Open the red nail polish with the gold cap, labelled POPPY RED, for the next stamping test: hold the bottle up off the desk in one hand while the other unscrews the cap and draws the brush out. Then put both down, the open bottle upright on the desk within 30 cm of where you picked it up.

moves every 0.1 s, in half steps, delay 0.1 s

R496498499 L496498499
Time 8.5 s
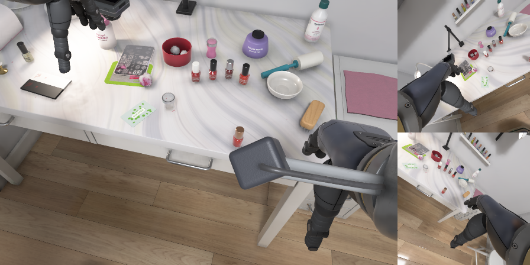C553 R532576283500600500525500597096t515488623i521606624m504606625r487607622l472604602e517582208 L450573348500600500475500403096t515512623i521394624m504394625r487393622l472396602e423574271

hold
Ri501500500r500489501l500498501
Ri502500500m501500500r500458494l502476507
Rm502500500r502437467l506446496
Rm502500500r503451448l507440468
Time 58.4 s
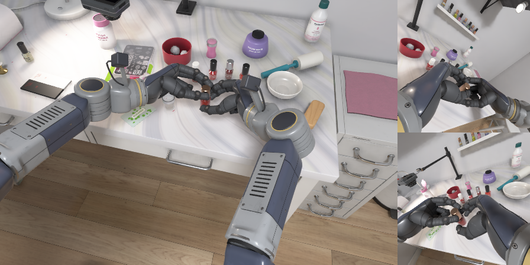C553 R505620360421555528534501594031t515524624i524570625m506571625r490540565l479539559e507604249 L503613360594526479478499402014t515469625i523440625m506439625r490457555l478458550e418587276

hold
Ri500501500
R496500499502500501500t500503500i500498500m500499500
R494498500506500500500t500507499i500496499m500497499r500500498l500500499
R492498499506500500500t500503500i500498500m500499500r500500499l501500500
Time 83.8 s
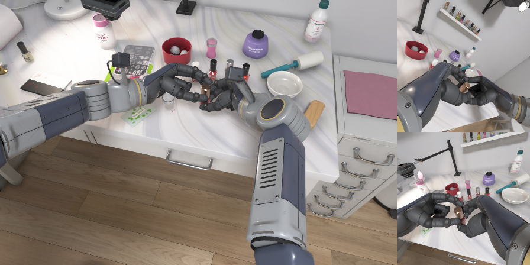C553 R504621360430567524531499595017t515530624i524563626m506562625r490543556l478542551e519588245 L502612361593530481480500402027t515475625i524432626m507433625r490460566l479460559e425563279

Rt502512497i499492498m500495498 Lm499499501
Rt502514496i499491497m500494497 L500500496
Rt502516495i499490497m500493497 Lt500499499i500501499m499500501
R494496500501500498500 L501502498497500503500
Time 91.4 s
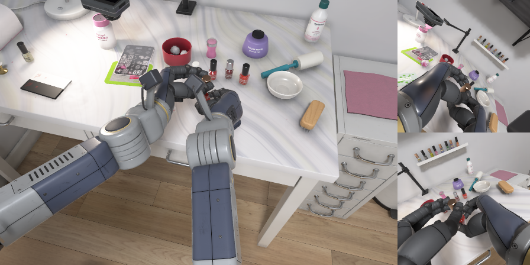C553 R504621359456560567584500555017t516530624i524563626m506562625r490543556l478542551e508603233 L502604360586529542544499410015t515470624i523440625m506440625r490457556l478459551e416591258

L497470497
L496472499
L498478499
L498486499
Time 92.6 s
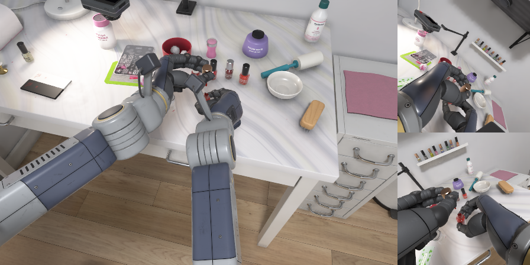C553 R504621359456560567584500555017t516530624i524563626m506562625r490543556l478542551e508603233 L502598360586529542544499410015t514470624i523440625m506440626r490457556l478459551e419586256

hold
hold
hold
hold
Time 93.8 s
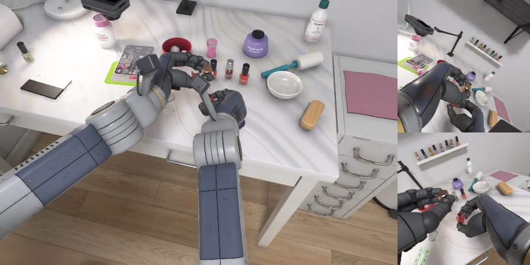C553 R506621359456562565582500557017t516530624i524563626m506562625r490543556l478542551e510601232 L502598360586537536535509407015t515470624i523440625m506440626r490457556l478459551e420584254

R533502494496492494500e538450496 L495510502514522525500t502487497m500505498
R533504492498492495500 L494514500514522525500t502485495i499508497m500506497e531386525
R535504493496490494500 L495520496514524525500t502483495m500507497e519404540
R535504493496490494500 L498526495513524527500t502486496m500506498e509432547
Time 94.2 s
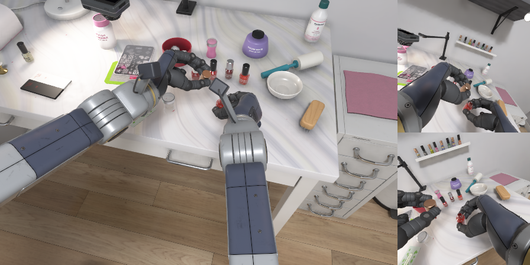C553 R514623357454565560579498562017t516530624i524563626m506562625r490543556l478542551e517592231 L502602360583549525515524404015t515470624i524440625m506440625r490457556l478459551e426564256

R533504494496492494500 L498526495515524527500t501488497i499506498m500504498
R533506492496492494500 L497526497514524525500
R533510492498492495500 L497528497514524525500
R533512494498492495500 L497530497513524527500
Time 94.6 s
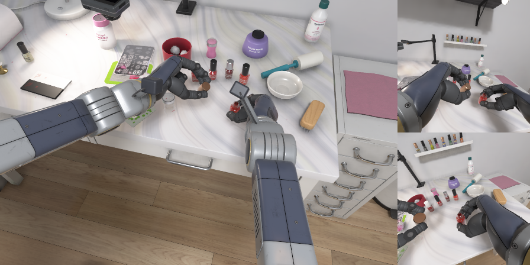C553 R523625355453569555574497567017t516530624i524563626m506562625r490543556l478542551e524580232 L501609359576563517492536407015t515470624i524440625m507439625r490457556l478459551e427552265

R528514494498492495500 L495532496513524527500
R526518493498494495500 L495534496514524525500m499505498
R524522493497494497500 L498534495514524525500e497514523
R522526494497494497500e492520503 L498534495514522525500e498522516
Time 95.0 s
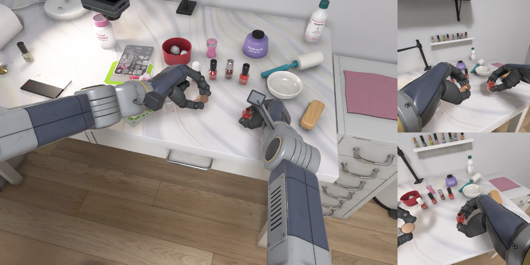C553 R530629354453572551570495571017t516530624i524563626m506561625r490543556l478542551e524580233 L501617358565575511467541415015t515470624i524440625m506439625r490457556l478459551e427551272

R517526494e486528507 L495534496516522526500e497522518
R515526495499498497500e484532509 L498534495516524526500e496516522
R508526497499498497500e487526510 L498534495513524527500e496522520
R505520498e490518509 L498532495513524527500
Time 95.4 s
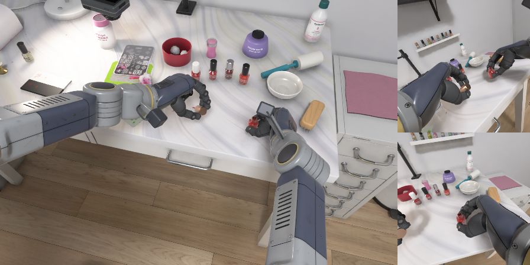C553 R534635353453573549568495573017t516530624i524563626m506561625r490543556l478542551e521586234 L501624357552585510447542426015t515470624i524440625m506439625r490457556l478459551e426555275

R501514496 L498532495514524525500
R501510498 L498530495514522525500
R498504499 L498526495514522525500e494522515
L498524495514524525500e494532510
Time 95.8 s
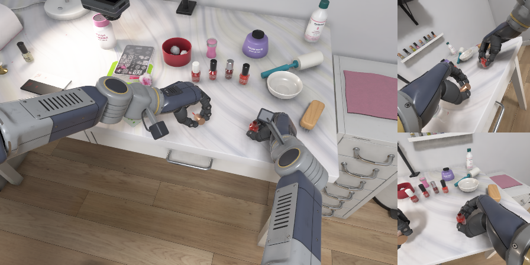C553 R535639353453573549568495573017t516530624i524563626m506561625r490543556l478542551e519589235 L500633356534593512425535444015t515470624i524440625m506439625r490457556l478459551e425558280

R499498497 L497524492514524525500e494524515
L498520495514524525500
L500514496514524525500
L499512493516524526500
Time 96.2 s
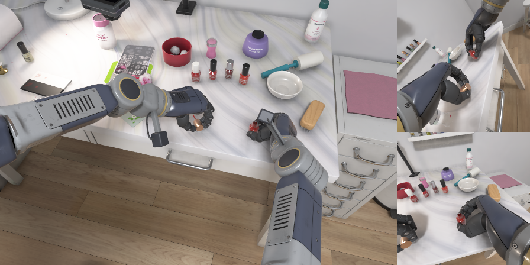C553 R535639353453573549568495573017t516530624i524563626m506561625r490543556l478542551e519589235 L500638356518597517410524463015t515470624i524440625m506439625r490457556l478459551e424563282

L498508495516522526500
L500504496515522523500
L499502497507514514500
L496498499502504505500
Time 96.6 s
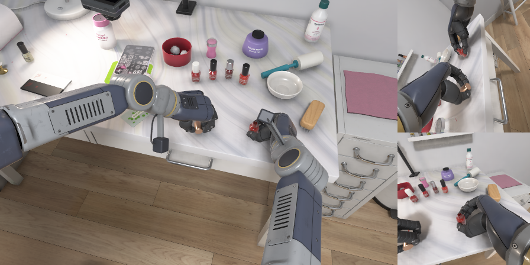C553 R535639353453573549568495573017t516530624i524563626m506561625r490543556l478542551e519589235 L500641355504596526402510480015t515470624i524440625m506439625r490457556l478459551e422567285

hold
L497496497
hold
hold
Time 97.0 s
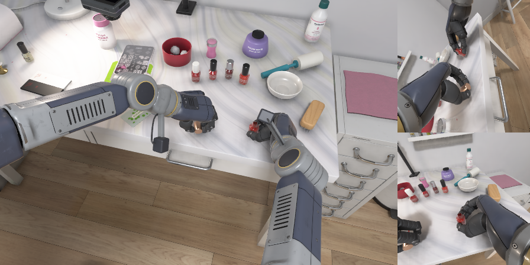C553 R535639353453573549568495573017t516530624i524563626m506561625r490543556l478542551e519589235 L500641355503596526402509481015t515470624i524440625m506439625r490457556l478459551e422567286

L497498497
R496496499
hold
R498496499
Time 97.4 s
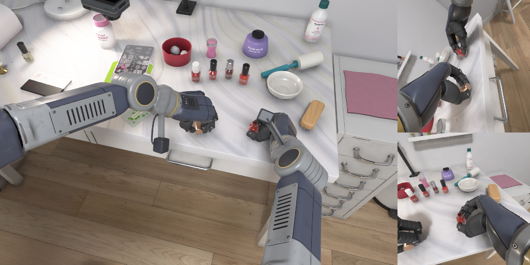C553 R535639353453573549568495573017t516530624i524563626m506561625r490543556l478542551e519589235 L500641355503596526402509481015t515470624i524440625m506439625r490457556l478459551e422567286

hold
hold
hold
hold
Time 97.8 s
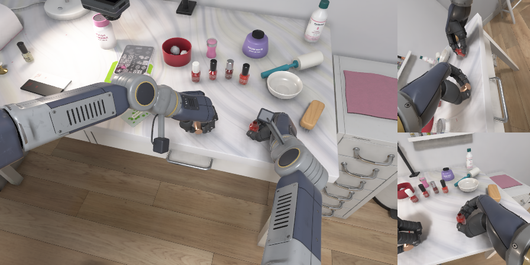C553 R535639353453573549568495573017t516530624i524563626m506561625r490543556l478542551e519589235 L500641355503596526402509481015t515470624i524440625m506439625r490457556l478459551e422567286

hold
hold
hold
hold
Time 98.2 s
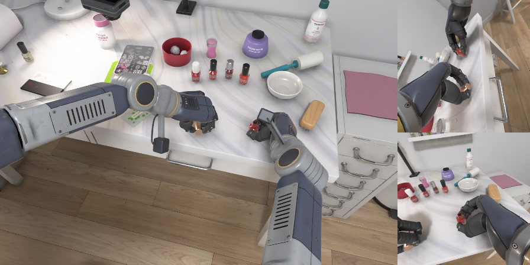C553 R535639353453573549568495573017t516530624i524563626m506561625r490543556l478542551e519589235 L500641355503596526402509481015t515470624i524440625m506439625r490457556l478459551e422567286

hold
hold
hold
hold
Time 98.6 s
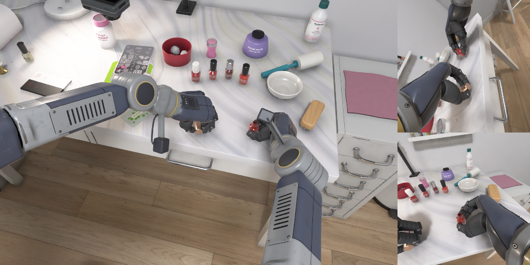C553 R535639353453573549568495573017t516530624i524563626m506561625r490543556l478542551e519589235 L500641355503596526402509481015t515470624i524440625m506439625r490457556l478459551e422567286

hold
R496500499 L496502499
R496504499 L496506499
R499504497 L496506499
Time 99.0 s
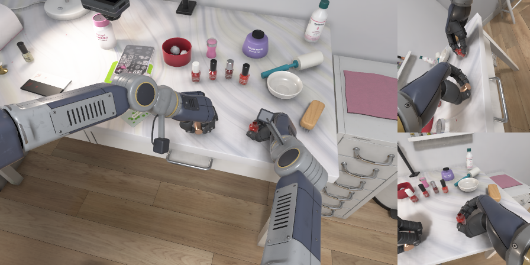C553 R535639353453573549568495573017t516530624i524563626m506561625r490543556l478542551e519589235 L500641355503596526402509481015t515470624i524440625m506439625r490457556l478459551e422568286

R499502497 L497504497
R498502499
L494500498
R496500499 Lt503488496m500504499
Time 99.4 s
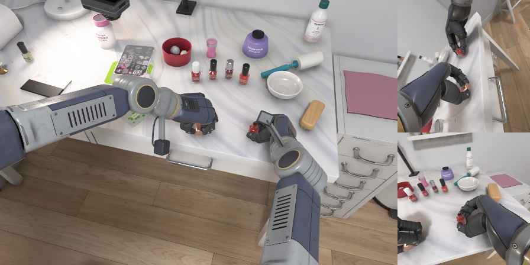C553 R535641353453573549568495573017t516530624i524563626m506561625r490543556l478542551e519590235 L500642355503596527402509481015t515470624i524440625m506439625r490457556l478459551e421569286

Rt500509498i499494499m500497499 Lt502491497i499505498m500503499
Rt500503500i500498500m500499500 Lt501497499i500502499m500501499
Rt500499500i500501500m500501500 L497500497t500501501i500499500m500500499
Rt500498500i500502500m500502500 Lt500503501i500498500m500498500
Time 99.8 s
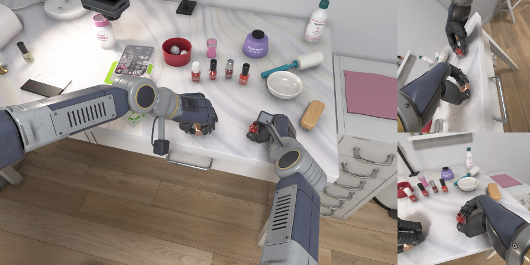C553 R535641353453573549568495573018t516529625i525563626m506562625r490543556l478542551e519590235 L500642355503596526402509481016t515470624i524439625m506438625r490457556l478459551e421569286

Rt500497500i500503500m500503500 Lt500504500i500497500m500497500
Rt500496500i500504500m500504500 Lt500505500i500496500m500496500
Rt500493500i499509499m500509500r500498504l501498504 Lt501509500i500493500m500494500r500502503l500500503
Ri499507499l500499503 Lt501509500r500501503l500501503
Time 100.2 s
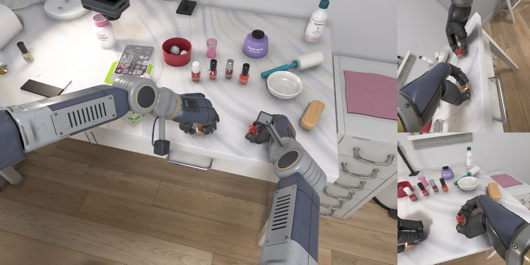C553 R535641353453573549568495573027t515525625i525568626m506566625r490543556l478542551e519590235 L500642355503596527402509481022t514472624i524435625m506434625r490457556l478459551e421569286

Rr500498506l501498505 Lt501508500r500502506l501502506
Ri500501500m500502500l500499503 Lt501506501r500501504l500501504
Rr500500504l500500503 Ll500500503
Rr500500502l500500502 Lt502504501r500500502l500500502
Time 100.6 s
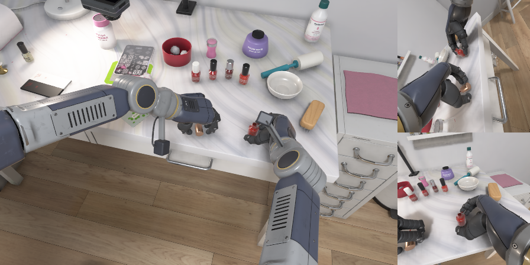C553 R535641353453573549568495573038t515521624i524574625m506573625r490540562l478539556e519590235 L500642355503596527402509481033t514478624i524430625m506430625r490459562l478460557e421569286

Rr500500502 Lt502503501r500500502
Rr500500502l501500501 Lr500500502
Rl501500501 Lr500500502l501500501
Lt502502500
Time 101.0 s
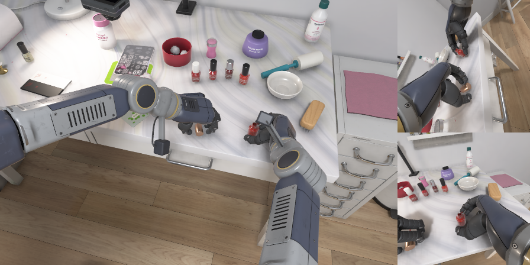C553 R535641353453573549568495573038t515521624i524574625m506573625r490541565l479540558e519590235 L500642355503596527402509481033t514478624i524430625m506430625r490459564l478460559e421569286

Rl500499501
Ll500501501
hold
hold
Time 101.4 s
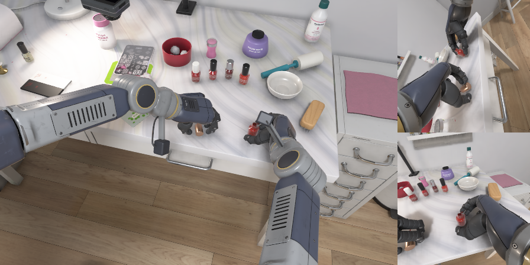C553 R535641353453573549568495573038t515521624i524574625m506573625r490541566l479539559e519590235 L500642355503596527402509481033t515478624i524430625m506430625r490459566l479461559e421569286

Lt502501501
hold
hold
hold
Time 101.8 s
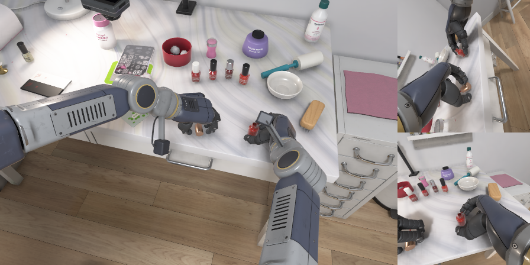C553 R535641353453573549568495573038t515521624i524574625m506573625r490541566l479539559e519590235 L500642355503596527402509481033t515478624i524430625m506430625r490459566l479461560e421569286

hold
Lt503501500
hold
hold
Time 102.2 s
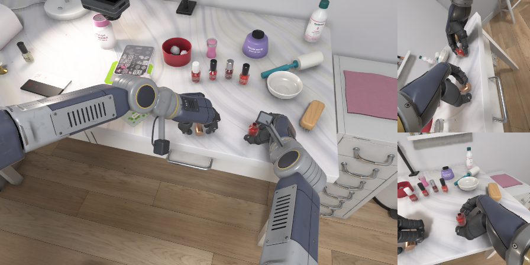C553 R535641353453573549568495573038t515521624i524574625m506573625r490541566l479539559e519590235 L500642355503596527402508481033t515478624i524430625m506430625r490459566l479461560e421569286

hold
R503488493t500498500i500501500m500501500 L497488497i500499500m500499500
R510478487t500496500i500503500m500504500 L497474497t502504501i500497500m500497500
R517468479 L494454498t499502500
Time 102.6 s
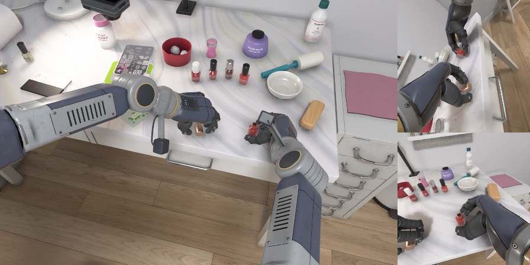C553 R536639352453574549568495573039t515520624i524574625m506574625r490541566l479539559e519590235 L500641355503596526402508481034t517478625i524430625m506430625r490459566l479461560e422568286

R521458474t500497500i500503500m500503500 L487440495t498503500i500496500m500496500e516458476
R528450468t500496500i500504500m500504500 L475432488t498502499i500496500m500496500e519442464
R531446465 L464430483t499502500
R531446465t500494500i500505500m500505500e510474476 L457436479t499505500i500495500m500495500
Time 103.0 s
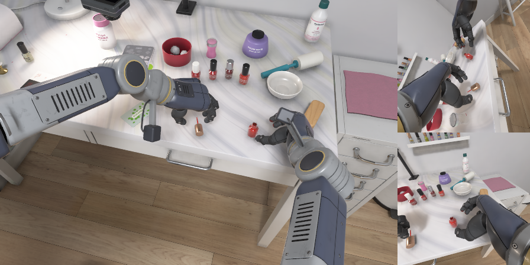C553 R541632347453573549568495573047t515516624i524578625m506578625r490541566l479539559e520586230 L497630354504596526402509481041t516481625i524425625m506425625r490459566l479461560e425558279

R528452468t500497500i500503500m500503500e510476480 L455446478t500504500i500497500
R524456471t500495500i500505500m500505500e507482483 L458452481t500506500i500495500m500494500
R520462478e504486489 L465458486t500504500e501478470
R510478487 L478476491e502504479
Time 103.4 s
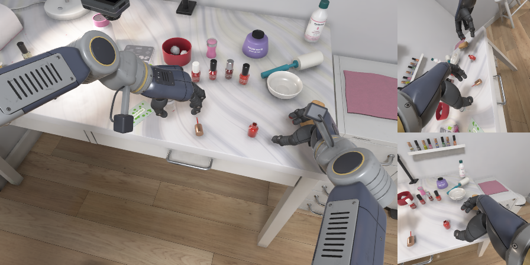C553 R548620339453573549568495573059t515510625i524584625m506584625r490541566l479539559e522581224 L487616349504596527402509481053t515487625i524420625m506419625r490459566l479461560e427547268

R502492494 L491492496e502522490
Re500502504 Le501532496
R502492494t500498500i500502500m500502500e500502504 L493492497t500502500i500497500m500498500e501528492
R507480488e501494496 L484478491e501510486
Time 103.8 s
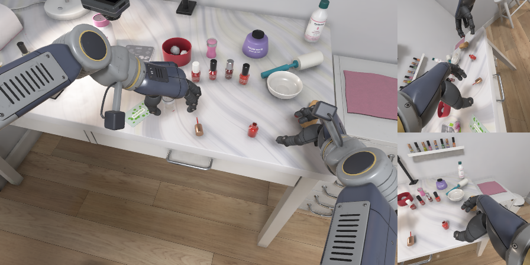C553 R549619338453574549568495573062t515508625i524585625m506586625r490541566l479539559e522580223 L486614349503596526402509481056t515489625i524418625m506417625r490459566l479461560e427550265

R508480486e501494496 L482480491
Re502496501 L490488494
hold
hold
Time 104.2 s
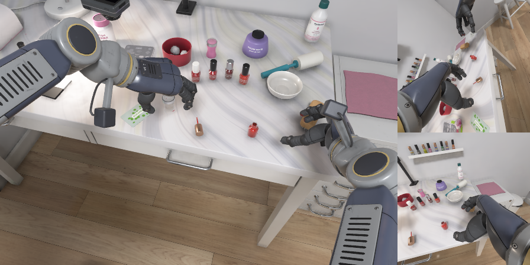C553 R551616336453573549568495573066t515507625i524587625m506587625r490541566l479539559e523579222 L483611347504596527402509481060t515491625i524415625m507416625r490459566l479461560e427551262

hold
hold
hold
hold
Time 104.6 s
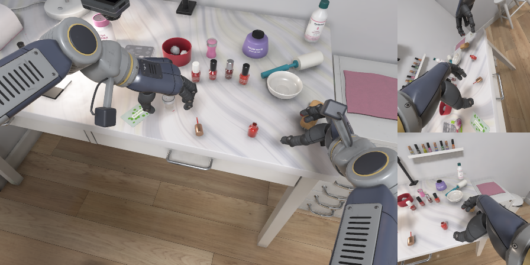C553 R551616337453573549568495573066t515507625i524587625m506587625r490541566l479539559e523578222 L483611348503596526402509481060t515491625i524415625m507416625r490459566l479461560e427551262

hold
hold
hold
hold
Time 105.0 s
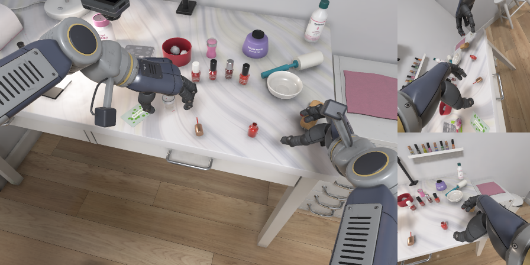C553 R551616337453573549568495573066t515507625i524587625m506587625r490541566l479539559e523578222 L483611348503596526402509481060t515491625i524415625m507416625r490459566l479461560e427551262

hold
hold
hold
hold
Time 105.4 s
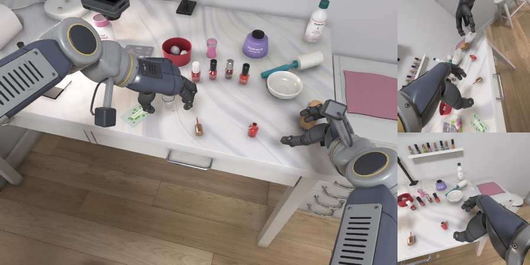C553 R551616337453573549568495573066t515507625i524587625m506587625r490541566l479539559e523578222 L483611348503596526402509481060t515491625i524415625m507416625r490459566l479461560e427551262

hold
hold
hold
hold
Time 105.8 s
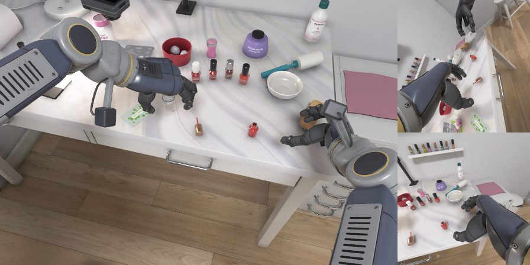C553 R551616337453573549568495573066t515507625i524587625m506587625r490541566l479539559e523578222 L483611348503596526402509481060t515491625i524415625m507416625r490459566l479461560e427551262

done
